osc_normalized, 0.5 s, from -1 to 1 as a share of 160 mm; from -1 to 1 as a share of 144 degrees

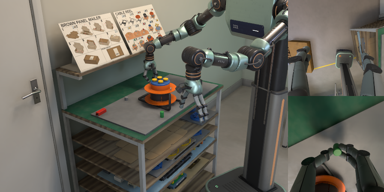R 350 -621 73, 0 0 -100, -100 0 0, 11, tips 0 -13 145, 12 14 146, -12 14 146. L 659 237 268, 0 0 -100, 0 -100 0, 126, tips 0 75 145, 12 -74 147, -12 -74 147. Base. Camera 1397 1163 853, -45 -80 -40, -87 50 -4

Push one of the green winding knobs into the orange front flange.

[-0.006, 0.000, 0.003, 0.000, 0.000, 0.000, 1.00, 0.000, 0.000, 0.000, 0.000, 0.000, 0.000, 0.000, 0.000, 0.000, -0.007, 0.000, 0.006, 0.000, 0.000, 0.000, -1.00, 0.000, 0.000, 0.000, 0.000, 0.000, 0.000, 0.000, 0.000, 0.000, 0.214, 0.060, 0.012]
